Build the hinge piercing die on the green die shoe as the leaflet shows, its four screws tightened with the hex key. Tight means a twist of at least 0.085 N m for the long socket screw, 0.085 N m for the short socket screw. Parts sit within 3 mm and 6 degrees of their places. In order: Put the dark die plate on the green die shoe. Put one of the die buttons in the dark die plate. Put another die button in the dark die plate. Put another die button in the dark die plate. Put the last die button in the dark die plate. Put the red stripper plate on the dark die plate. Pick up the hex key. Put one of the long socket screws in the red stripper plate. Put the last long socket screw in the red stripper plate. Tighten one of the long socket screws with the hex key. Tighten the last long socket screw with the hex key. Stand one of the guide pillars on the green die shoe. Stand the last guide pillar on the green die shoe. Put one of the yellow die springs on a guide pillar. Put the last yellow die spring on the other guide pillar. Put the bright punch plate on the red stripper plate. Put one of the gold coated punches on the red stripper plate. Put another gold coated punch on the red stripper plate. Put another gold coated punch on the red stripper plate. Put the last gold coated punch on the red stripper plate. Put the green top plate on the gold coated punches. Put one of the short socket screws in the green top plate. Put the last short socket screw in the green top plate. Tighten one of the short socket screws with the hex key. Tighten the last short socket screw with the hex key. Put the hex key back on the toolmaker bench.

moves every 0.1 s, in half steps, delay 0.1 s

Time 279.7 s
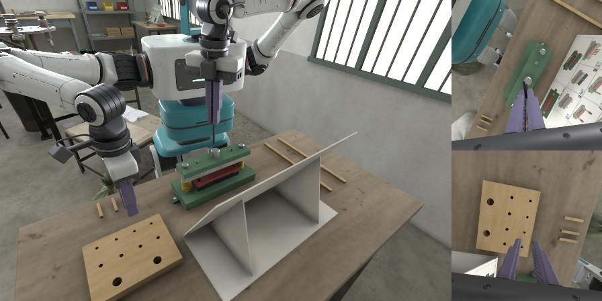C535 R446611345499600500441500581025e377535373 L493576393500600500597500474004e554503437

L481494485500390500500
L479494486500390500500e464488503
L479494486500388500500e476502492
L479494486500388500500e483508485
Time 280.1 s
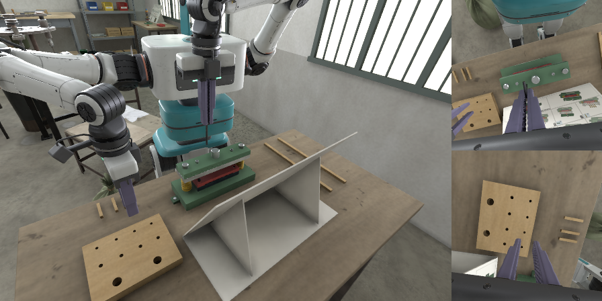C535 R446611345499600500441500581025e377535373 L488575390500600500584500555004e545498439

L479496486500390500500e485510484
L479500488498390500500e487512482
L481504487498394500500e482504491
L484508489500402502500e470492504
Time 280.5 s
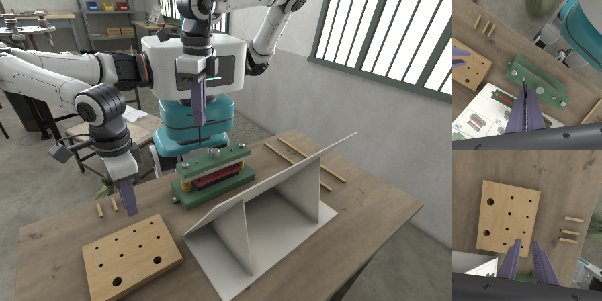C535 R446611345499600500441500581025e377535374 L484574387500600500516500599004e541500435

L489512494500424502500
L495514497498448500500
L500510498500474500500
L500502500500492500500
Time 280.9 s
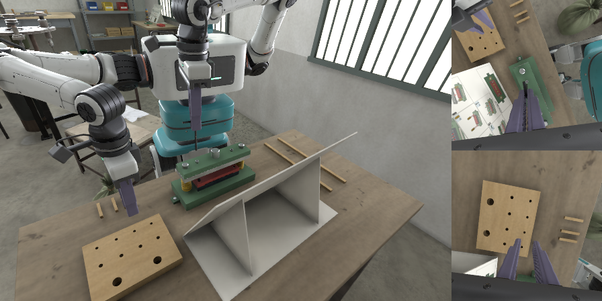C535 R446611345499600500441500581025e377535374 L482577385500600500468500595004e536498437

hold
hold
L502522502
L503544504
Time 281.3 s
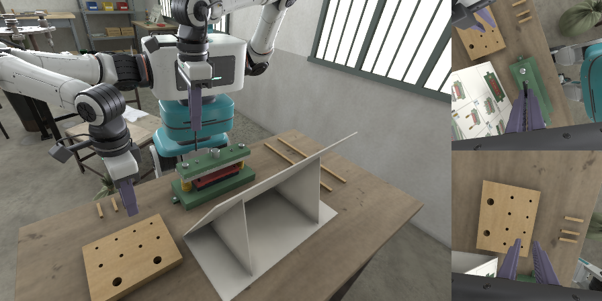C535 R446611345499600500441500581025e377535374 L482578385500600500464500593004e536498437

L503544504
L500530500
L500518500
L500510500500504500500
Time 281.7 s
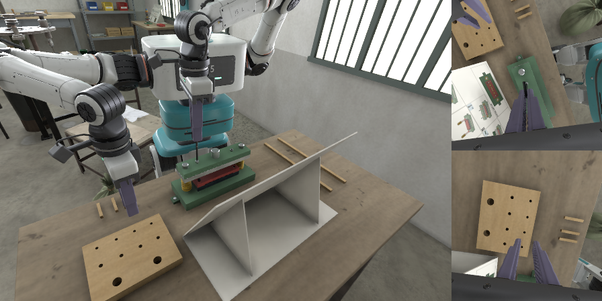C535 R446611345499600500441500581025e377535374 L482586386500600500464500593004e537500435

L500504500500528500500
L500506500500548500500e508512488
L502508500502540500500
L500510500500520500500
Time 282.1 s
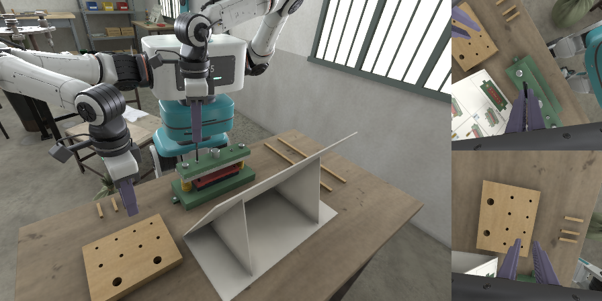C535 R446611345499600500441500581025e377535374 L482586386500600500486500599004e538501433

L500510500500508500500
hold
hold
L500506498500524500500
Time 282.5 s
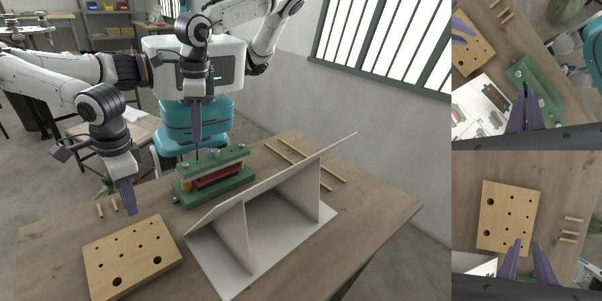C535 R446611345499600500441500581025e377535374 L482586386500600500492500600004e538502433

L502502498500546500500
L502502498500554500500
L502502498500556500500e512514488
L502502500500556500500
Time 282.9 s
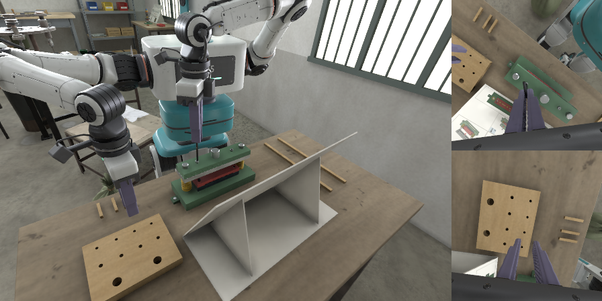C535 R446611345499600500441500581025e377535374 L482586385500600500519500598004e541505431

L502502500500556500500
L500502502500556500500
L498502500500556500500e506514491
L498502500500556500500
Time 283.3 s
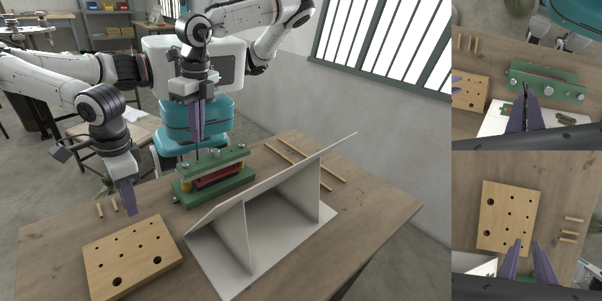C535 R446611345499600500441500581025e377535374 L482586385500600500557500582004e544508428

L498502498500556500500
L497502496500556500500
L497502496500554500500
L500502498500554500500e504512491
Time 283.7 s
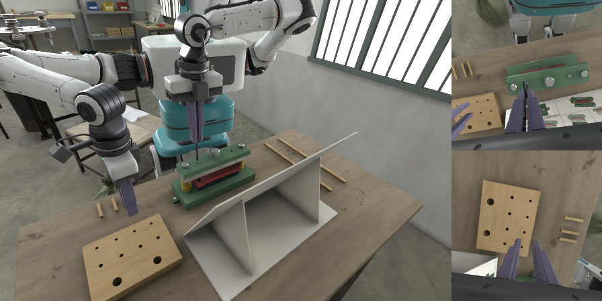C535 R446611345499600500441500581025e377535374 L482586385500600500586500551004e545512426

L502500500500552500500
L502502500500532500500
L502504500
hold
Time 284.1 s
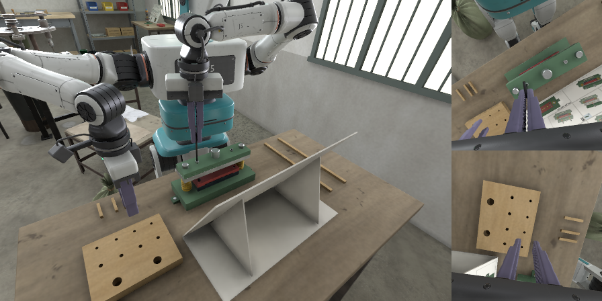C535 R446611345499600500441500581025e377535374 L482587385500600500598500519004e546514424

hold
L500502500500522498500
L500502500500546498500
L500502500500554500500
L500502500500554500500e503512493
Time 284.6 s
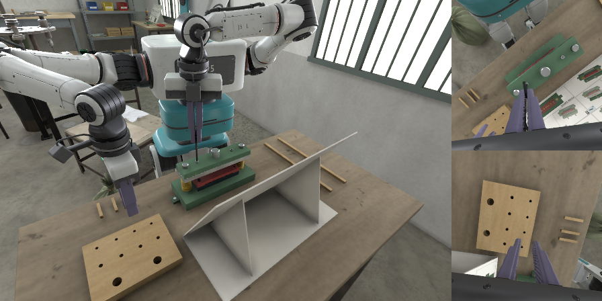C535 R446611345499600500441500581025e377535374 L482587385500600500600500507004e546516423

L500502500500556500500
L498502500500556500500
L498502500500554500500
L498500500500554500500
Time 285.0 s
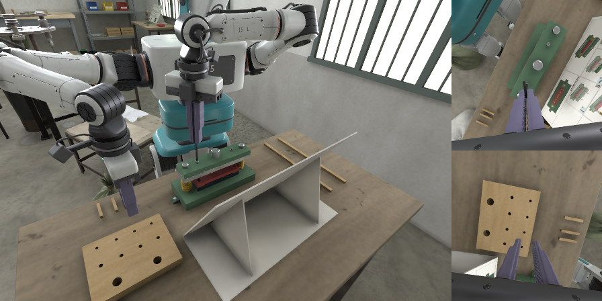C535 R446611345499600500441500581025e377535374 L482587385500600500592500460004e548519421

L498500500500554500500e499508496
L498500500500554500500
L498500500500554500500
L498500500500556500500
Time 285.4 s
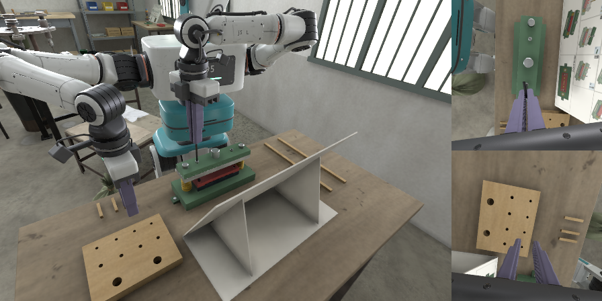C535 R446611345499600500441500581025e377535374 L481587385500600500568500427004e548522420

L498500500500556502500
L500500502500550502500
L500502500500530502500
L500504500500510500500
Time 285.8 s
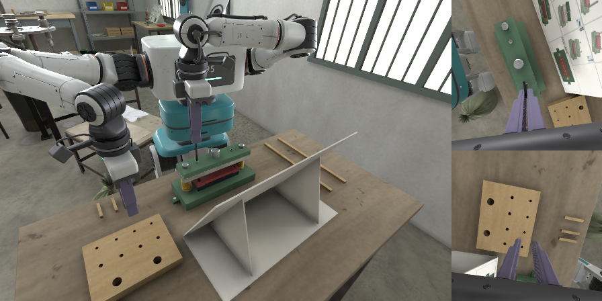C535 R446611345499600500441500581025e377535374 L481587385500600500537500407004e548526418

hold
hold
hold
L500502502500544500500e502504498
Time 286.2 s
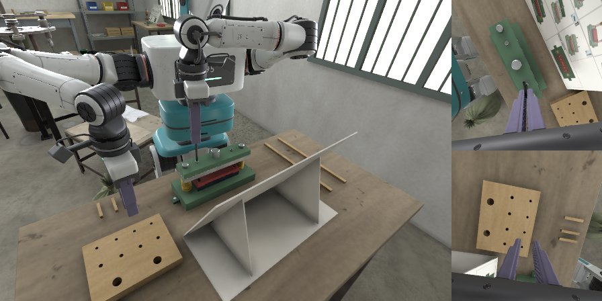C535 R446611345499600500441500581025e377535374 L481587385500600500529500404004e548526418

L500502502500590500500
L500502502500604500500
L500502502500604500500e505522493
L500502502500606500500
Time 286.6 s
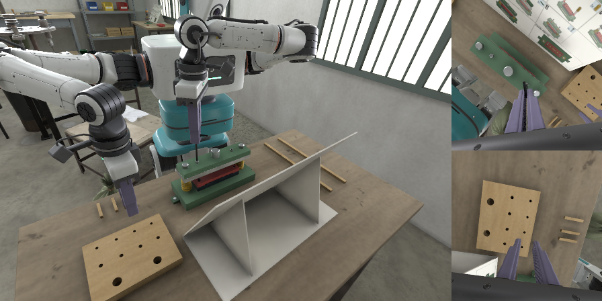C535 R446611345499600500441500581025e377535374 L481587386500600500477500403004e549529417

L501502504500606500500
L500502502502606500500e501518494
L500502502502606500500
L501502504502606500500
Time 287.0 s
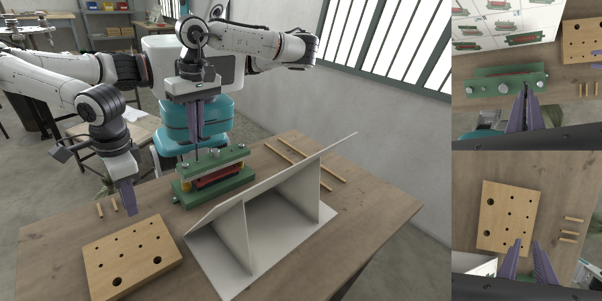C535 R446611345499600500441500581025e377535374 L482587386500600499414500449004e549533416

L503502504502606500500e502498502
L503502504502606500500e505490505
L503502504502606500500
L502502502502606500500
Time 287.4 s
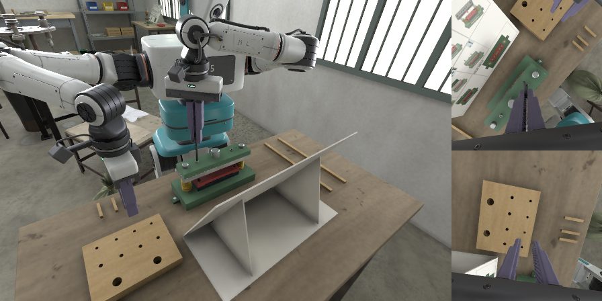C535 R446611345499600500441500581025e377535373 L482587386500600499401500516004e550534415

L502502502502598500500e497514494
L500502502502560500500
L500502502502522500500
hold
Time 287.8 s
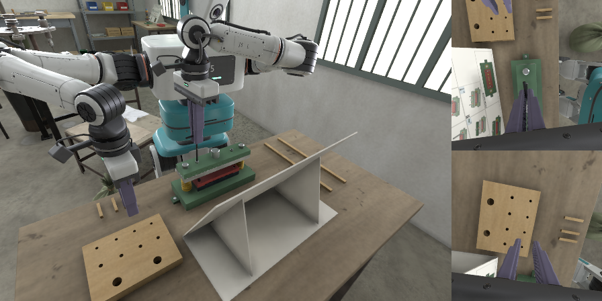C535 R446611345499600500441500581025e377535374 L482587386500600499439500580004e550537415

hold
L500494502
L500486502502490500500
L500486502502450500500
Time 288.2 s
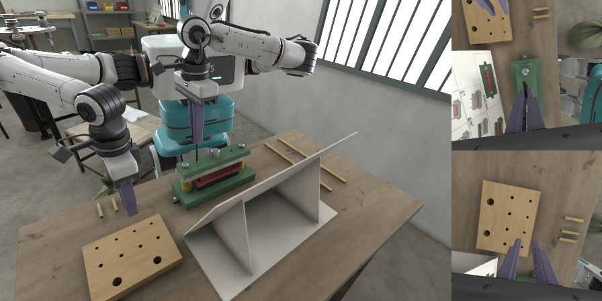C535 R446611345499600500441500581025e377535374 L482587386500600500441500581004e550537415

L498494500500406500500e499480506
L498500500500386500500
L500500500500384500500e499474508
L498500500500384500500
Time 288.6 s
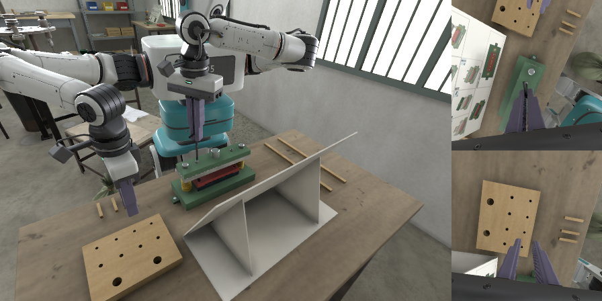C535 R446611345499600500441500581025e377535374 L482585386500600500406500534004e549533416

L498498498500382500500
L498500498500382500500e498476509
L500500498500384500500
L500500498500384500500
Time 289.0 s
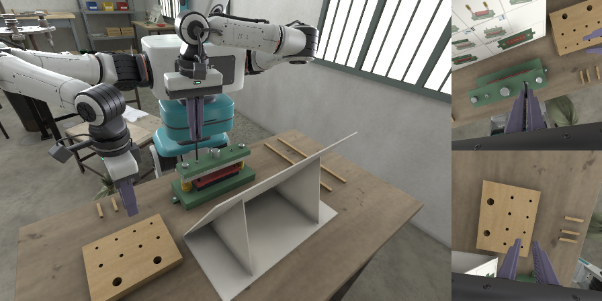C535 R446611345499600500441500581025e377535374 L481585386500600500409500459004e549528417

L500500498500382500500e494472511
L500498498500382500500
L500498498500382500500e494470513
L502500498500382500500
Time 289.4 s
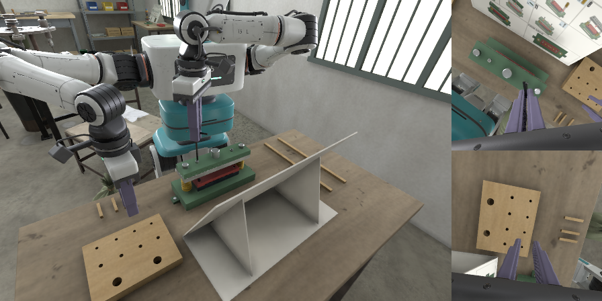C535 R446611345499600500441500581025e377535373 L481585386500600500485500401004e548523420

L502500500500384500500e493470516
L500500500500384502500
L500500500500382502500e489468518
L502500500500382500500
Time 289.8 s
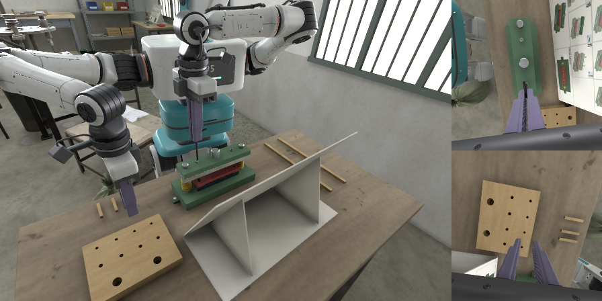C535 R446611345499600500441500581025e377535373 L482585385500600500559500419004e547516423

L502500500500384500500e484466521
L502500500500384500500
L502500500500382502500e482468522
L500498500500382502500
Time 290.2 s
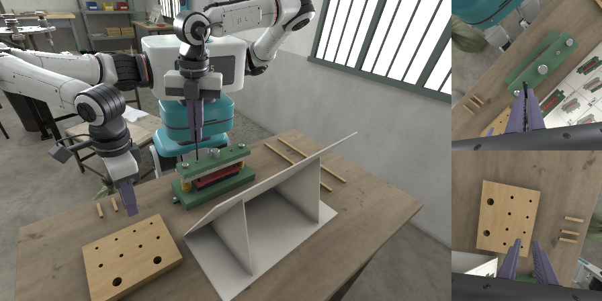C535 R446611345499600500441500581025e377535374 L482585385500600500600500506004e543509427

L500498502500384500500e476466525
L500500502500384500500e481476518
L502502502500392500500e495492507
L502508502500432500500e505506495
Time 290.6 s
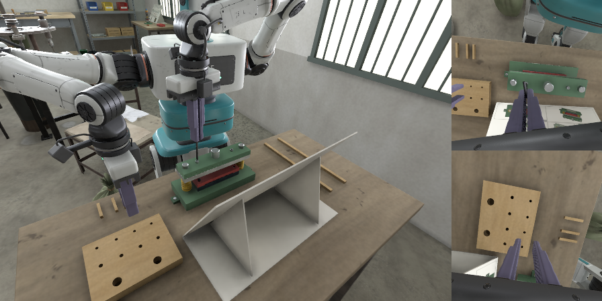C535 R446611345499600500441500581025e377535374 L482585385500600500558500581004e539503432

L502512500500484500500e510514488
L500510498500546500500e517522483
L498510498500594500500e522532476
L498510498500614500500e524538473
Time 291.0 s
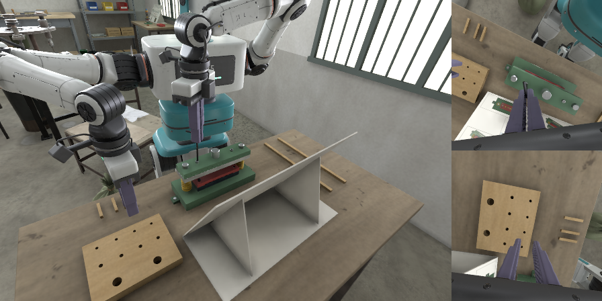C535 R446611345499600500441500581025e377535374 L482586385500600500546500589004e541505430

L498510498500620502500e522538476
L498510498502620502500e520538476
L498510498500620500500e516538477
L498510498500620500500e514538479
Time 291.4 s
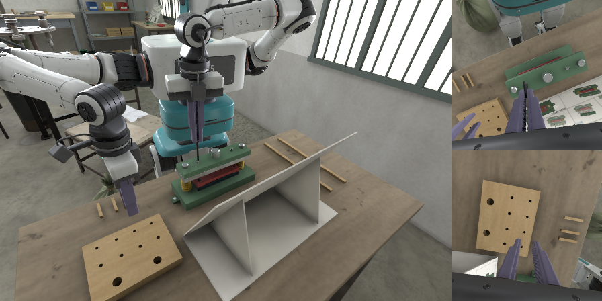C535 R446611346499600500441500581025e377535374 L482586385500600500597500523004e545512425

L498510498500620502500e512538479
L498510498500620502500e511536482
L498510498500620500500e507534482
L498510500500620500500e507530484
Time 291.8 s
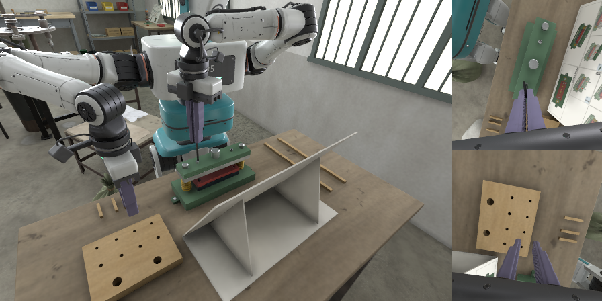C535 R446611345499600500441500581025e377535374 L482587385500600500579500439004e547519421

L498510500500620500500e506522491
L500510502500620500500e506524491
L500510502500620500500e506528489
L500510502500620500500e506530489
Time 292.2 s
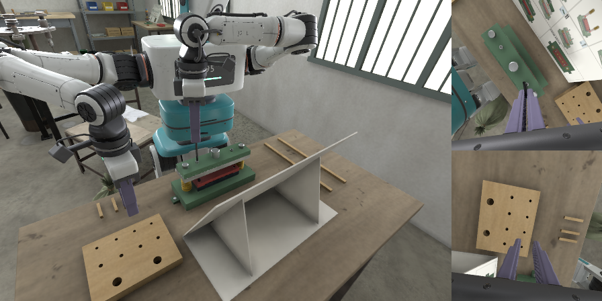C535 R446611346499600500441500581025e377535374 L481587386500600500503500400004e548524419

L502510500500620500500e504532487
L502510500500620500500e504530489
L502510500500620500500e504526491
L502510500500620500500e504528491
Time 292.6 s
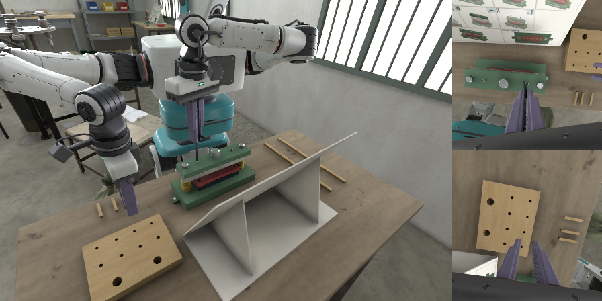C535 R446611345499600500441500581025e377535374 L482587386500600500424500435004e549530417

L502510500500620500500e504528491
L500510500500620500500e502528491
L500510500500620500500e501526492
L502508500502620500500e501524494
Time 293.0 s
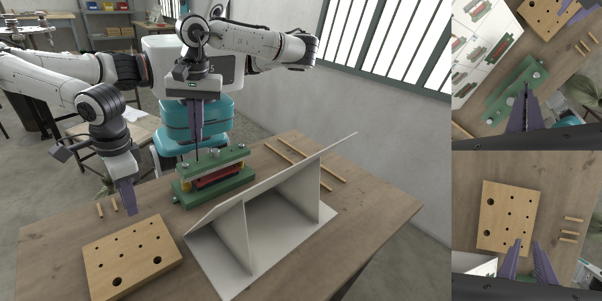C535 R446611345499600500441500581025e377535374 L482587386500600500402500518004e549534415

L502504500502612500500e501518496
L502504502500570500500
L500502502500526500500
hold
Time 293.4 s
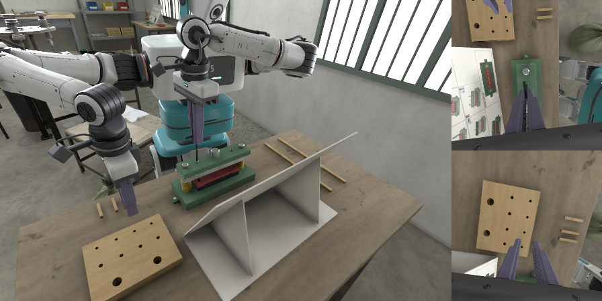C535 R446611345499600500441500581025e377535374 L482587386500600499439500579004e550538414

hold
L500494502
L500486502502492500500
L500488500502450500500e497474507
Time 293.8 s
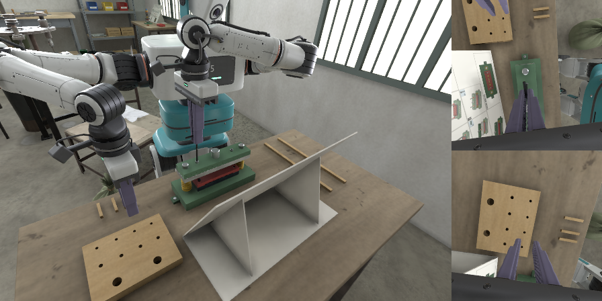C535 R446611345499600500441500581025e377535374 L482587386500600499441500581004e550538414

L498494500500406500500e501456514
L498498500500386500500
L498500500500384500500e500472510
L500500498500384500500
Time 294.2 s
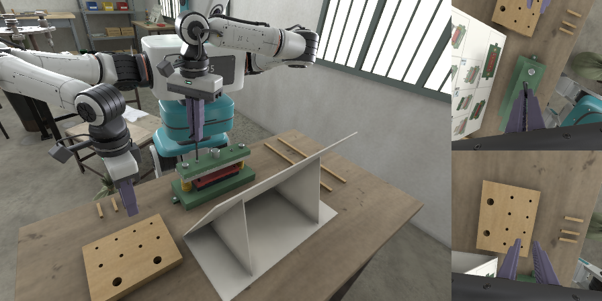C535 R446611345499600500441500581025e377535374 L482585386500600500406500534004e549531416

L500500498500382500500e498474511
L498500498500382500500
L498500498500384500500e496472513
L498500500500384500500
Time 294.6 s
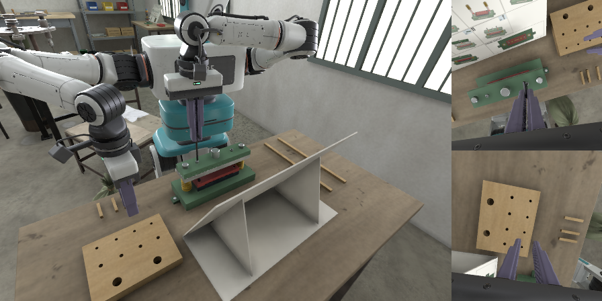C535 R446611345499600500441500581025e377535374 L482586386500600500409500459004e549526418

L500498498500382500500
L500500498500382500500
L500500498500384500500
L500500498500384500500e495472515
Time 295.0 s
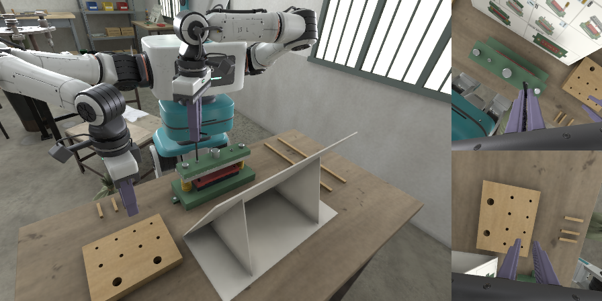C535 R446611345499600500441500581025e377535374 L481585385500600500475500403004e547521421

L502500500500382500500
L502500500500382500500e491468518
L502500500500384500500
L502500500500384500500e486468521
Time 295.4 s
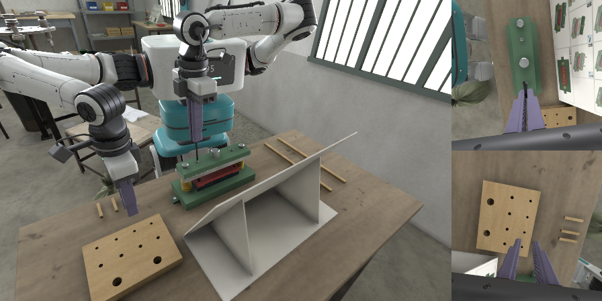C535 R446611345499600500441500581025e377535374 L482586385500600500568500426004e546514424

L502500500500382502500
L500498500500382502500e482466524
L500498500500384500500
L500500502500384500500e474466525
